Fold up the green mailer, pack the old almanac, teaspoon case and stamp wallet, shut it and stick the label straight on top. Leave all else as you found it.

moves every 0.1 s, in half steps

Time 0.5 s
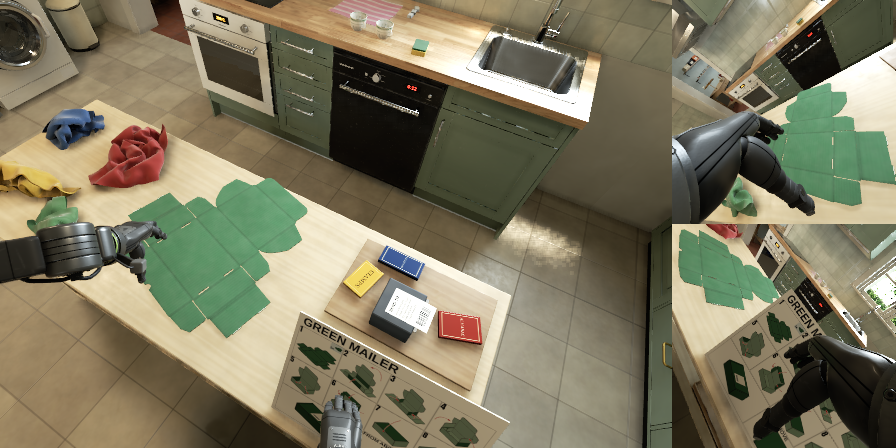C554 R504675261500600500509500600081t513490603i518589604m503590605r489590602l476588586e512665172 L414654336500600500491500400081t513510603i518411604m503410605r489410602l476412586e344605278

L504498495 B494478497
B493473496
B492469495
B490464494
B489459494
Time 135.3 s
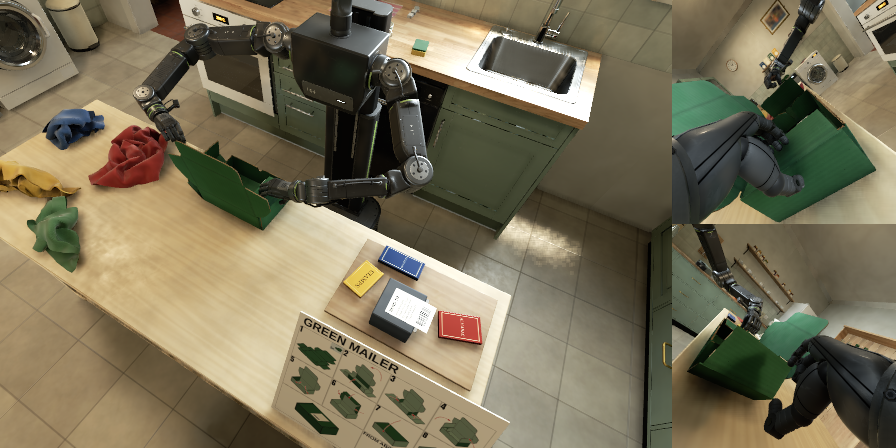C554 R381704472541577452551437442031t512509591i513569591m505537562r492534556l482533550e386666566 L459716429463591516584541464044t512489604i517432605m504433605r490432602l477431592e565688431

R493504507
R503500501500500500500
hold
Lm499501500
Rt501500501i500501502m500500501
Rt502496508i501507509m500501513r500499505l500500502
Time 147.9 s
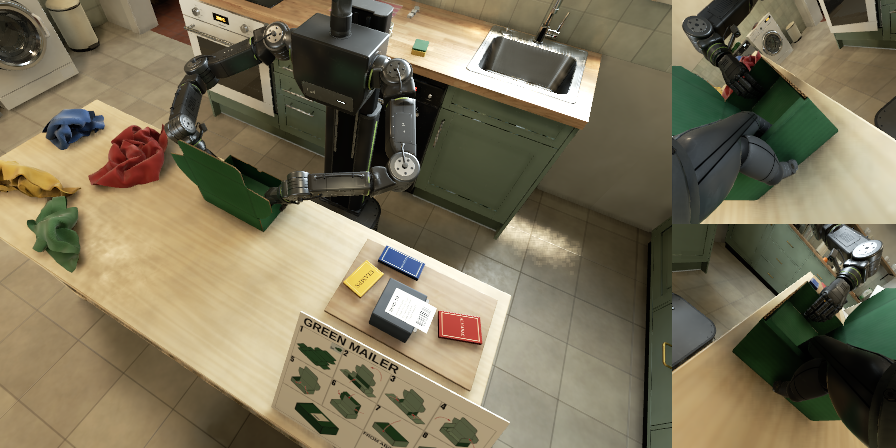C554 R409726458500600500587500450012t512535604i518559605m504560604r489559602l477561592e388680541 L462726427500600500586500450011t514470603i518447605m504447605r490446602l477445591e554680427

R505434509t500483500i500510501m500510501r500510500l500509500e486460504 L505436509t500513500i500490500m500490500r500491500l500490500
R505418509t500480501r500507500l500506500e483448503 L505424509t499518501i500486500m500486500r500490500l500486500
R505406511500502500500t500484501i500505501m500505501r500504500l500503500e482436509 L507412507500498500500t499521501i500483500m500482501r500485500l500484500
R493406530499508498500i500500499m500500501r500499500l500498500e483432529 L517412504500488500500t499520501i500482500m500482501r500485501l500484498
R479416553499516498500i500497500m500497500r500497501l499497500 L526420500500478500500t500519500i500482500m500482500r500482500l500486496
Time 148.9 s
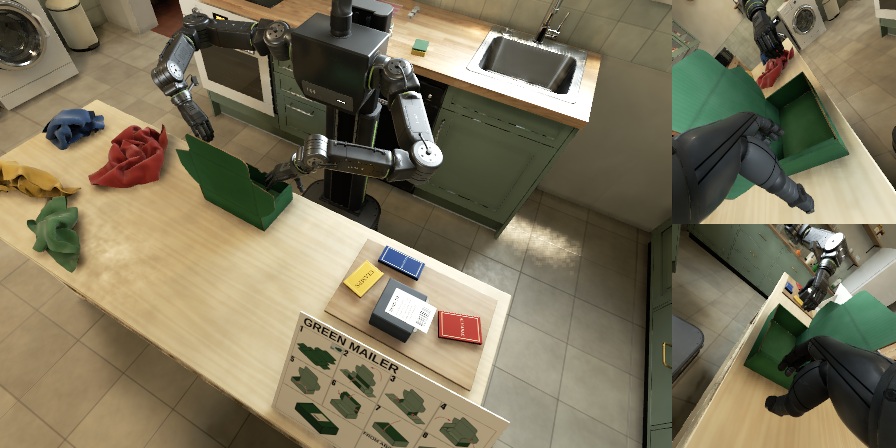C554 R397698481503600495573495432035t512515605i518563605m504563605r489563602l477566592e386656571 L471700426500600500598500479081t513509604i518413605m504412605r490412603l477415588e566668425

R439478610497534495500 L539490488500458500500
R439478610495534496500 L539490488500456500500e545484508
R440476612495534496500e563444591 L539490488500456500500
R440478612495534496500 L539490488500458500500
R440478612495532496500 L539490488500458500500
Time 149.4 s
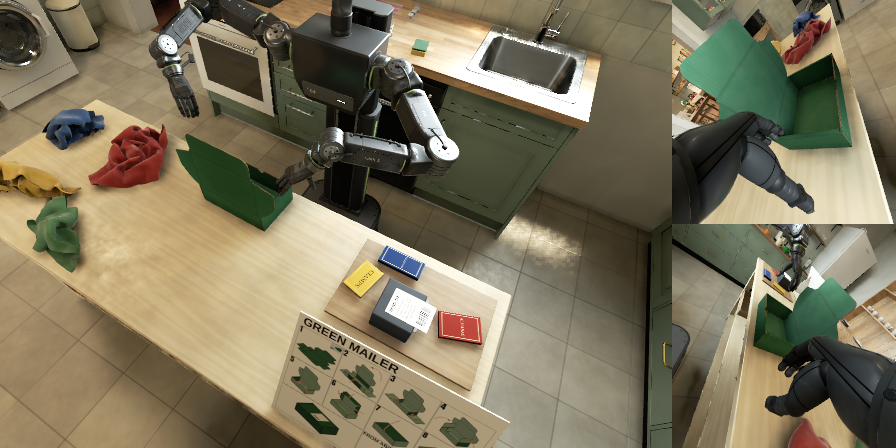C554 R383693506504599490552489415035t512515605i518563605m504563605r489563602l477566592e399642594 L479698423500600500599500513081t513509604i518412605m504412605r490412603l477414587e577665427

R440478612498532497500 L539490488500458500500
R443478606498532497500 L539490488500458500500
R462486572498522497500 L539490488500458500500
R483492537 L538490489500460500500
L525494492500472500500
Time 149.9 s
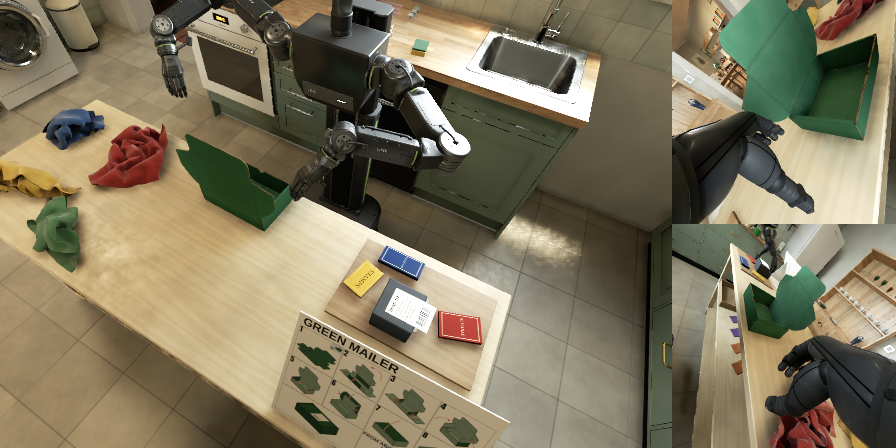C554 R372689524505599486534485407035t512515605i518563605m504563605r489563602l477566592e409637604 L487696421499600500591501541081t513509604i518412605m504412605r490412603l477413587e584664429

L514498496
hold
hold
hold
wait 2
L504498500
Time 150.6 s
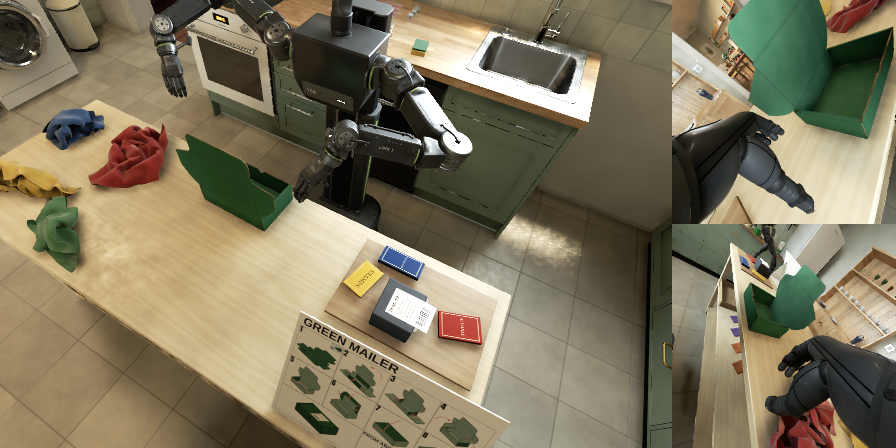C554 R372689525505599487534486407035t512515605i518563605m504563605r489563602l477566592e409637604 L489696420500600500587500549081t513509604i518412605m504412605r490412603l477413587e585664430

hold
L506498501
hold
hold
L503500501
hold
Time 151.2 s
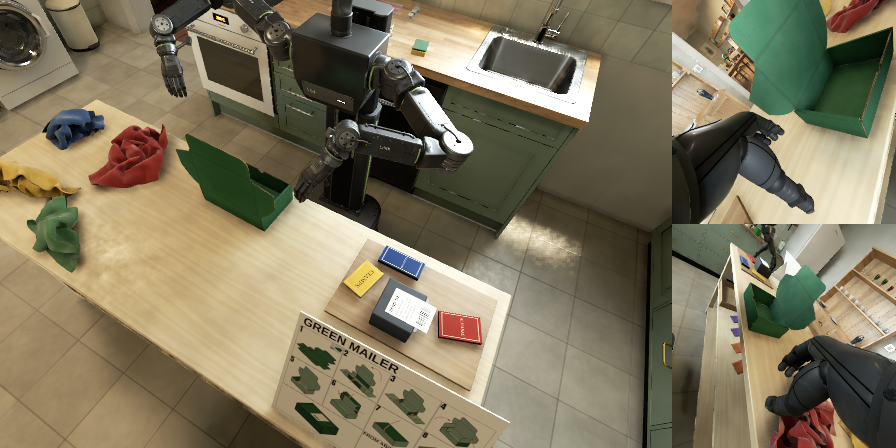C554 R372689525505599487534486407035t512515605i518563605m504563605r489563602l477566592e409637604 L490696420500600500587500549081t513509604i518412605m504412605r490412603l477413587e585664430

B503508499
B509522497
R507496496501500502500 B515534495
B517538494
B514533495
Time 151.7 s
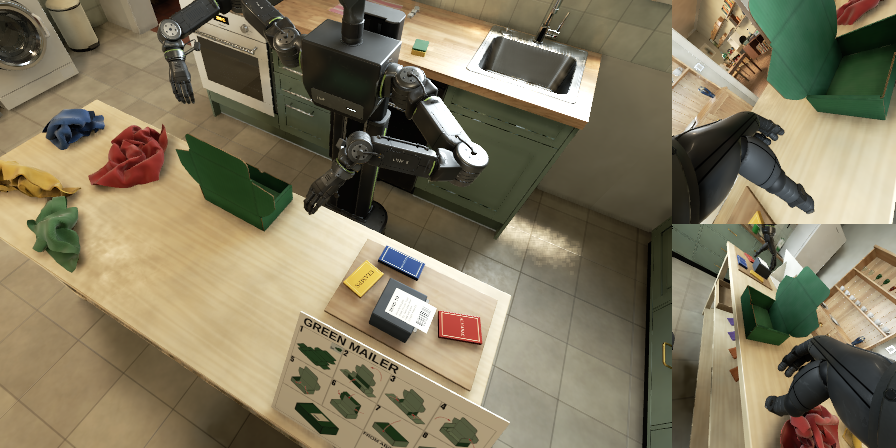C554 R382689514504599487532487406035t512515605i518563605m504563605r489563602l477566592e419637595 L499696407499600500588501548081t513509604i518412605m504412605r490412603l477413587e593664419

B508519497
hold
hold
L494496509499500498500
hold
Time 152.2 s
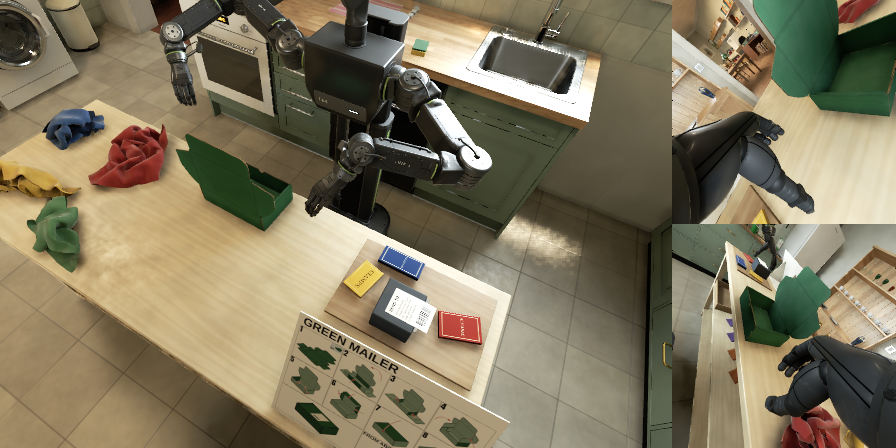C554 R383690514505599486532486406035t512515605i518563605m504563605r489563602l477566592e422637592 L498695407500600500588500548081t513509604i518412605m504412605r490412603l477413587e595664414

hold
hold
hold
R500500504
hold
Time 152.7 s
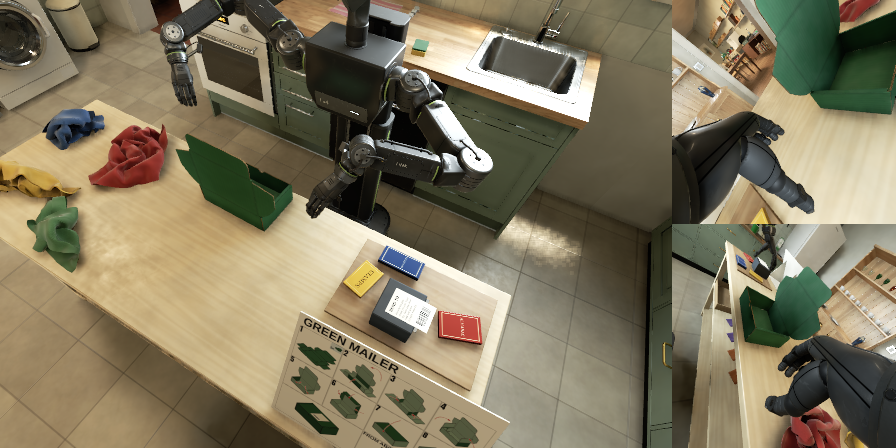C554 R383689513504599487532486406035t512515605i518563605m504563605r489563602l477566592e422637592 L499696406500600500588500548081t513509604i518412605m504412605r490412603l477413587e595664414

hold
hold
L539500476500490500500t500501500i500499500m500498501r500498500l500499499
L575500454500480500500i500498499m500498500
L601500436500474500500
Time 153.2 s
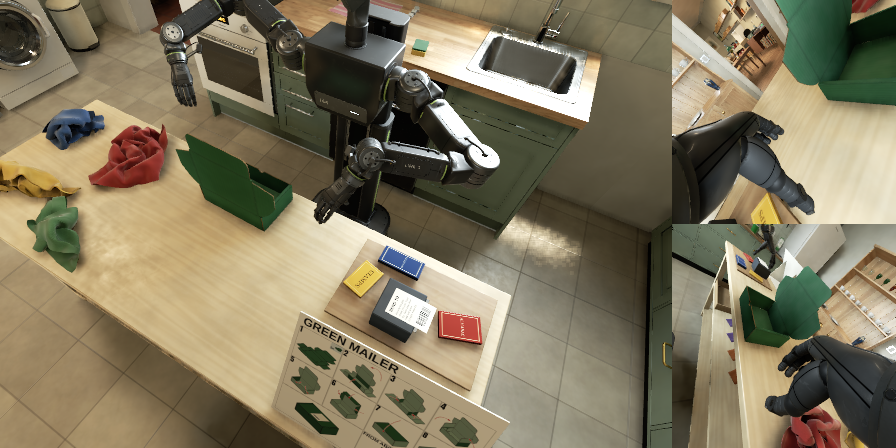C554 R383690513505599487532486406035t512515605i518563605m504563605r489563602l477566592e422637592 L507696401500600500584500554081t513510603i518412605m504411605r490410602l477415587e600663416

L606500432500474500500t500501500
L608500431500474500500
L605500431500472500500i500497499
L604500432500472500500
L605500433499472498500
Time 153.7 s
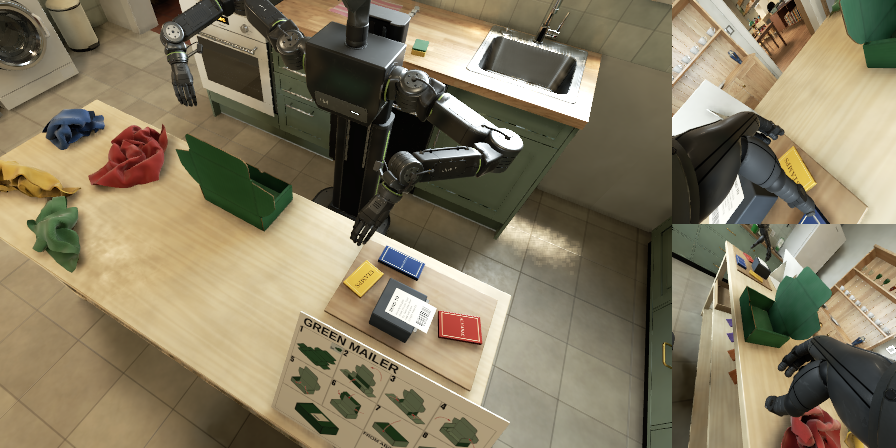C554 R383690513504599487532486406035t512515605i518563605m504563605r489563602l477566592e422637592 L530696386499600501571500570081t513511603i518412605m504410605r490410602l477415587e616658428

L605500433499472498500
L606500432499472498500
L605500431500472500500
L605500433500472500500
L605500433499472498500
